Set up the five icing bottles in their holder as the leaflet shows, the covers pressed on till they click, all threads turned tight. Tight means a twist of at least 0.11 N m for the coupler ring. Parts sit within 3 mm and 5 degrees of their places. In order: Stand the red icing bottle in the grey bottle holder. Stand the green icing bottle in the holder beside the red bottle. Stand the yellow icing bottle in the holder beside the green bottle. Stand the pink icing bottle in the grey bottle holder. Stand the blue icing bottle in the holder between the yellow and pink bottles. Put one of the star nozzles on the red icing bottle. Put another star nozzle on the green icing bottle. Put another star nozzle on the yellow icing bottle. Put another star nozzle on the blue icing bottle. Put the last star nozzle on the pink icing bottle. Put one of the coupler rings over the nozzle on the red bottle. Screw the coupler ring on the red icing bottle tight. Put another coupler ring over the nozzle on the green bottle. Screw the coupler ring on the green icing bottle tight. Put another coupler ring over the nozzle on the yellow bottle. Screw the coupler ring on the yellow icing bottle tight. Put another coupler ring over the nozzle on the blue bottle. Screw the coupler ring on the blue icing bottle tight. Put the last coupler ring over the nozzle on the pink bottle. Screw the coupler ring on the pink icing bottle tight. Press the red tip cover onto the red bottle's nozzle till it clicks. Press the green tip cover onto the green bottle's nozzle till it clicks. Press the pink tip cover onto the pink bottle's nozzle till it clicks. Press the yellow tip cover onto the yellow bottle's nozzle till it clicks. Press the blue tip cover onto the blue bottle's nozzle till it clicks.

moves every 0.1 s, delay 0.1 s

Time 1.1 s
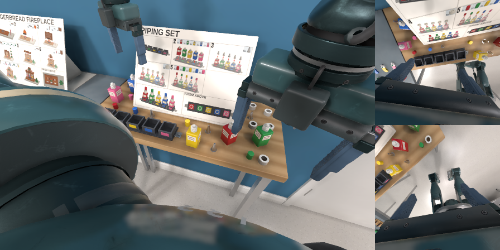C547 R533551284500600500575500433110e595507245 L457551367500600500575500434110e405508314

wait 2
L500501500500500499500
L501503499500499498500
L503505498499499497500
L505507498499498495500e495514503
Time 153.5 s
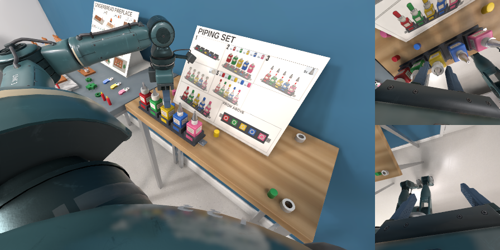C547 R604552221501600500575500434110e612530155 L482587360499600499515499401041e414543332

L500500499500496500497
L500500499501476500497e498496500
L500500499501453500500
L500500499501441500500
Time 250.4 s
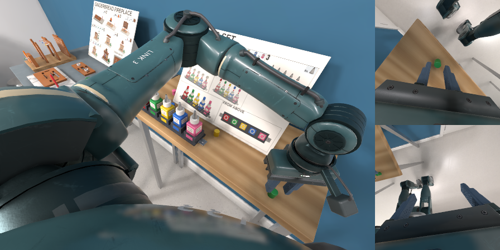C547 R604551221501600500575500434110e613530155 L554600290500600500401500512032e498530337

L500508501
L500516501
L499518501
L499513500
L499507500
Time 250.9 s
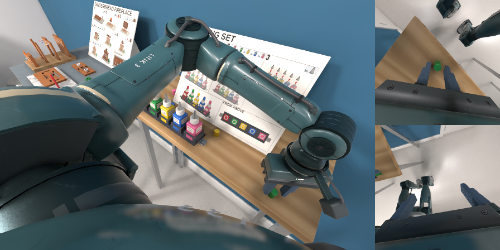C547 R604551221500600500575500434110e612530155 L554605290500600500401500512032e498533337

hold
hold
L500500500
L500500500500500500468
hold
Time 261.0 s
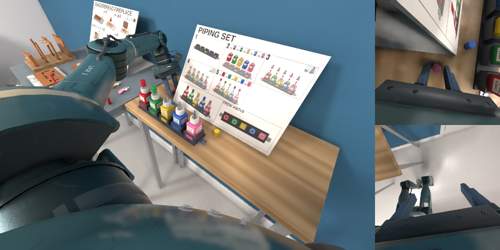C547 R604551221501600500575500434110e613530155 L484606402528591471427500431030e450546346

hold
hold
L500497500
L500484500
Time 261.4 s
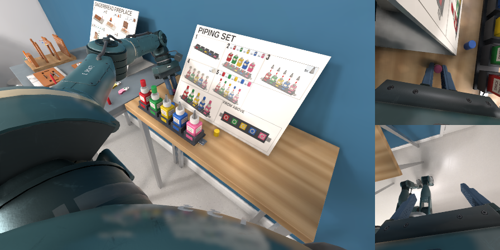C547 R604551221500600500575500434110e613530155 L484606402528591471427500431018e450545346

L498468500
L491455497
L485449494
L479449489
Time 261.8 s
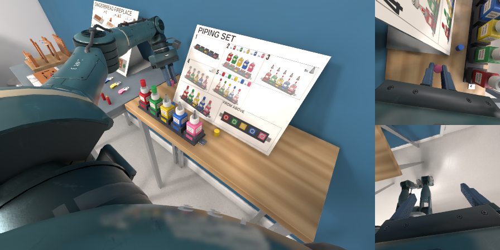C547 R604551221500600500575500434110e612530155 L482592401528591471427501431018e446540346

L478455483
L487465470
L501474459499499500500e458495482
L515484451e463498481
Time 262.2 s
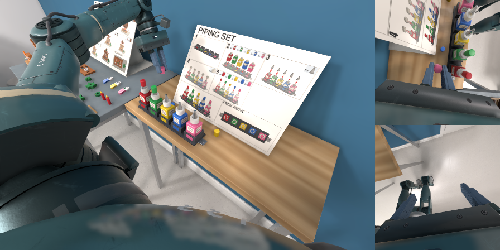C547 R604551221500600500575500434110e613530155 L476575392528592471427501431018e431534341

L525492449
L529497449
L531499450
L532501450
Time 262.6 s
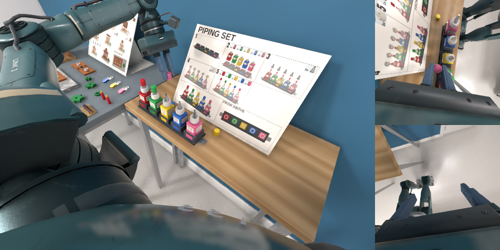C547 R604551221500600500575500434110e613530155 L485571371528592471428500431018e419534335

L533501450
L532502449
L531504451
L527507459e505496503
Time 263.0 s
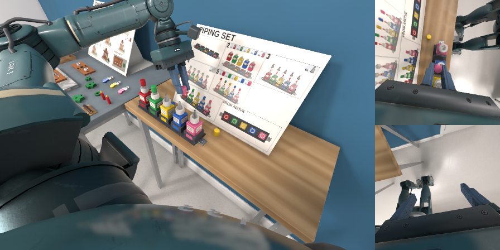C547 R604551221500600500575500434110e613530155 L498572350528592471428500431018e417535334

L521510469
L512507483
hold
L501500499500500499500
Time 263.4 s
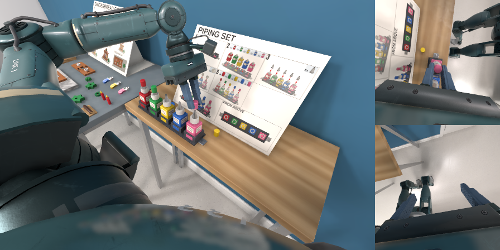C547 R604551221501600500575500434110e613530155 L505575339528591471428500431018e418534335

L500500500
hold
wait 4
L500501501
hold
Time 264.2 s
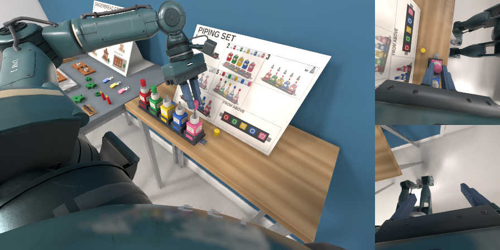C547 R604551221500600500575500434110e613530155 L505575339529591471428500431018e418534335

L500500500
hold
L500504499
L500511498500500501500
L499515498
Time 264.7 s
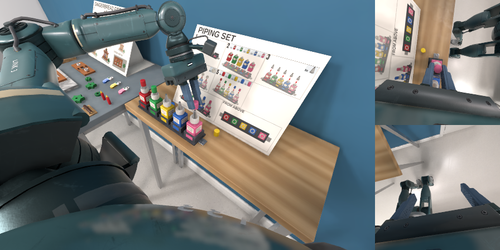C547 R604551221500600500575500434110e613530155 L505575339529591471428500431018e418535335

L500514499
L500513500
L500512500
L499511500
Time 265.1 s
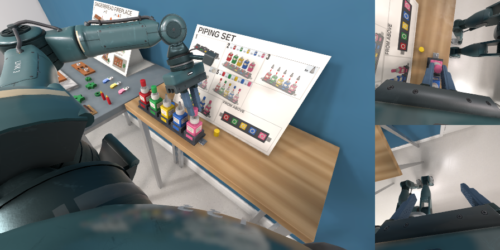C547 R604551221500600500575500434110e613530155 L505581339528591471428499431018e418536335

L499515500
L499517500
hold
L499513500
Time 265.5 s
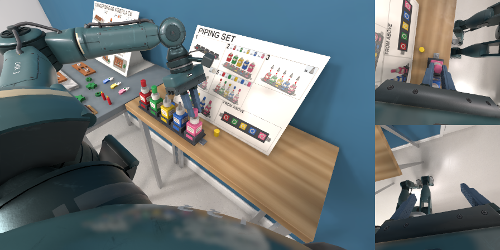C547 R604551221501600500575500434110e613530156 L505582339529591471428501431018e418536335

L499506500
L499503500
hold
hold
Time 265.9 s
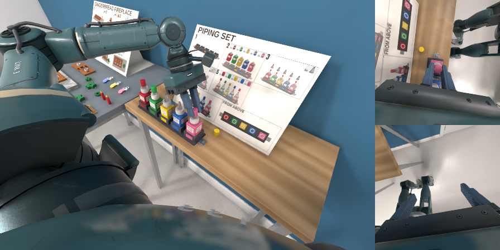C547 R604551221500600500575500434110e613530155 L505582339528591470428500431018e418536335

hold
hold
L500501500500500501514
L500499500500501501500
L500490500501504501500
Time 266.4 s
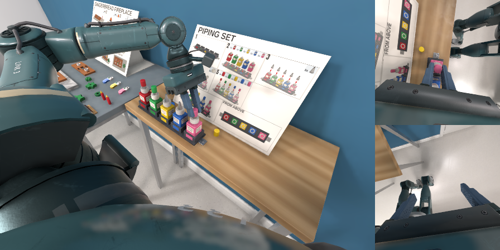C547 R604551221501600500575500434110e613530155 L505582339528591471428500431023e418536335

L500481500502507502500
L502480501504512503500
L505483501505516504500
L509488501506518504500
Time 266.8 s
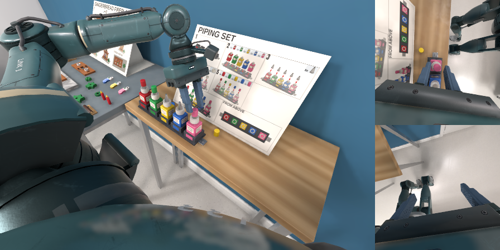C547 R604551221501600500575500434110e613530155 L505576339522593471421500438032e421534336

L513492501506518503500e526488511
L515498501506518503500e526488510
L516502501507518503500
L516505501507518502500
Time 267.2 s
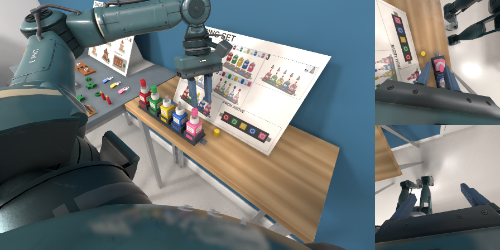C547 R604551221501600500575500434110e613530155 L510572339510596475408500461032e431530341

L516507501507518501500
L514509502507518501500
L513511502507518501500
L512513502507518500500
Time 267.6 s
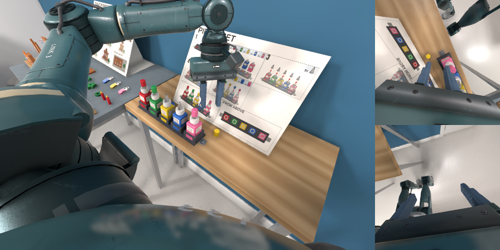C547 R604551221501600500575500434110e613530155 L516575340502599484401500487032e441528344

L511514502507518500500
L509515502508518499500
L508518502507517499500e507500501
L508528501505514499500
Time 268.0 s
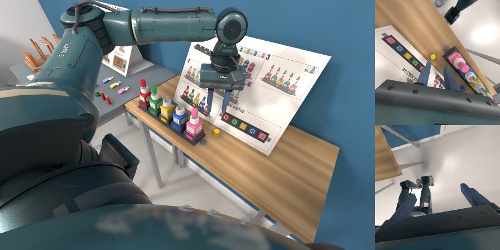C547 R604551221501600500575500434110e613530155 L521581341499600494401499513032e447529345

L508537501504510499500
L505538500
L502532500
L501518500
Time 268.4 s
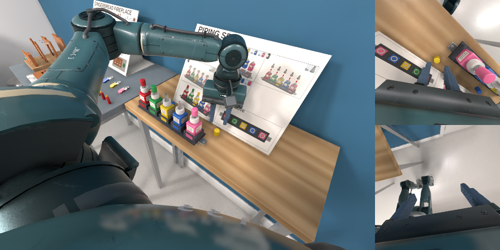C547 R604550221500600500575500434110e613530155 L524594341499600500404499528032e450532346

hold
L500500500
hold
L500502500
L500509500
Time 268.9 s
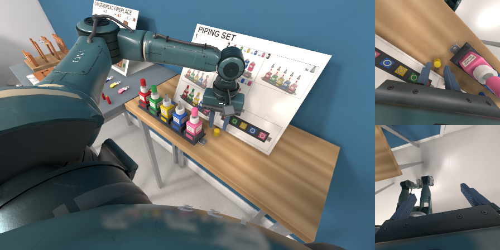C547 R604551221501600500575500434110e613530155 L524599341499600500404499527032e451534346

L500516500500500499500
L500518500
L499515499
L500508500
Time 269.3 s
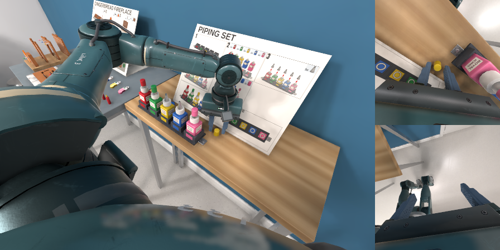C547 R604551221500600500575500434110e613530155 L524604341500600500404500527032e451537347

L500503500
hold
hold
L500499500500500500468
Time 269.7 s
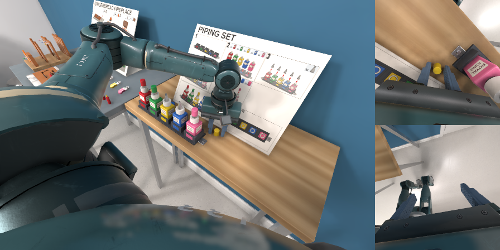C547 R604551221500600500575500434110e613530155 L524606341500600500404500527032e451538347

hold
hold
hold
hold
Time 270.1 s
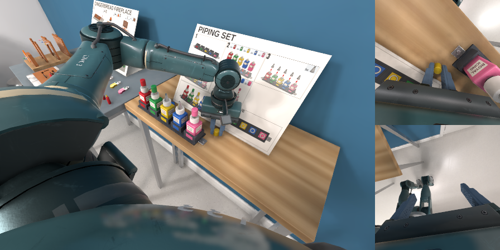C547 R604551221500600500575500434110e613530155 L524606341500600500404500527018e451538347

hold
L500498500
L500487500
L498472501e494488499
L492460503e489481497
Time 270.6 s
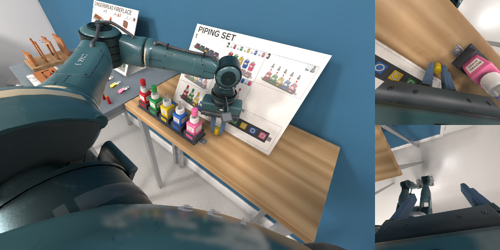C547 R604551221500600500575500434110e613530155 L524602341501600500404500527018e450537347

L485453506
L476455510
L468460515
L461468518
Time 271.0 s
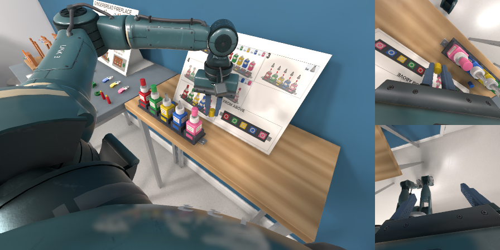C547 R604550221500600500575500434110e613530155 L516583345501600500404501527018e443530345

L457474519
L455478520
L454481521e465502484
L454487521500500501500
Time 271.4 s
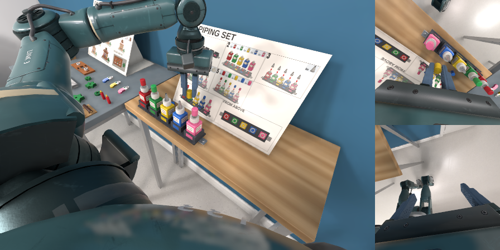C547 R604550221500600500575500434110e613530155 L498573352501600500404501528018e427530339

L456494519
L468506514
L482513508
L492512503
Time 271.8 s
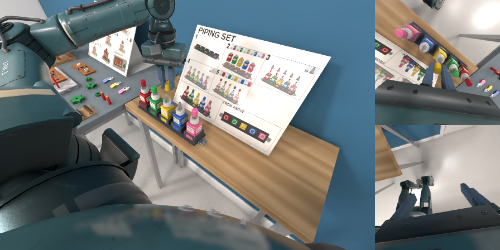C547 R604551221501600500575500434110e613530155 L483573359501600500404501528018e415534333

hold
hold
hold
L501508500
L500515500
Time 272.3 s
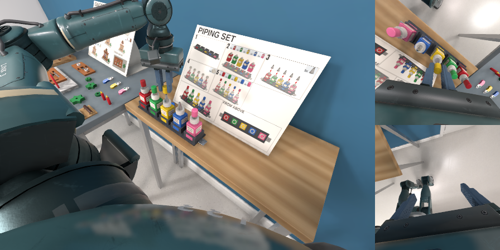C547 R604551221500600500575500434110e613530155 L481575359500600500404500528018e414535332

L499517500
L500514500
L500512500
L500511500
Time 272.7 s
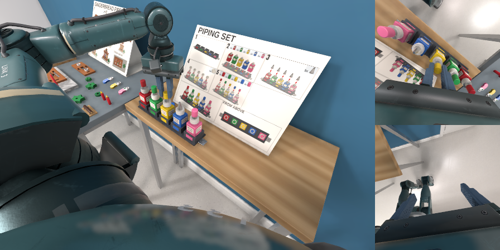C547 R604551221501600500575500434110e613530155 L482581360500600500404500528018e413536331

L500514500
L500518500
hold
L500516500
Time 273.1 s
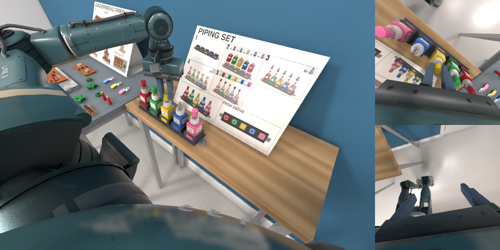C547 R604552221501600500575500434110e613530156 L482582360501600501404500528018e413537332

L500509500
L500503500
L500502500
hold
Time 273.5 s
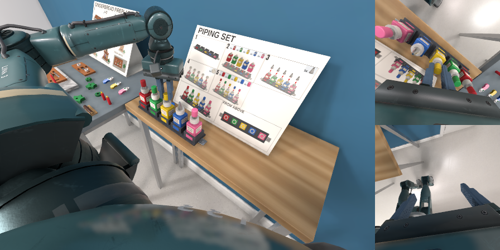C547 R604551221500600500575500434110e613530155 L481582360501600501404500528018e413537331

hold
hold
L500501500499500500514
L500498500
L501488502499500501500
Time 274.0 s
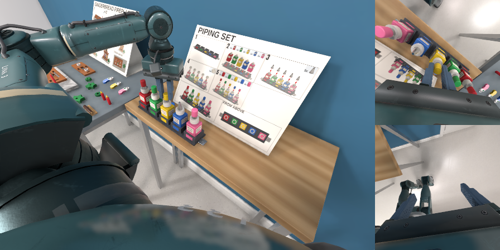C547 R604551221501600500575500434110e613530155 L481583360501600500404501528024e413537331

L501479505499500501500
L503483515497500501500
L504494525495500501500
L505512533494500502500
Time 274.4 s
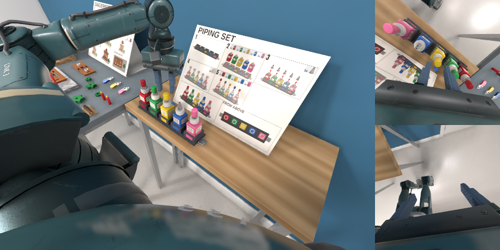C547 R604551221501600500575500434110e613530155 L482576363500600498404500528032e416535333

L505527535494500502500e524498514
L503540528493500502500e522501512
L502546518494500502500e519504510
L500542508495500502500
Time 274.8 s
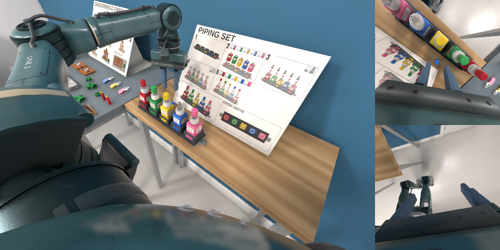C547 R604551221501600500575500434110e613530155 L484585376497599488404501528032e425534339

L500531502497500501500
L500517500
L500506500
hold
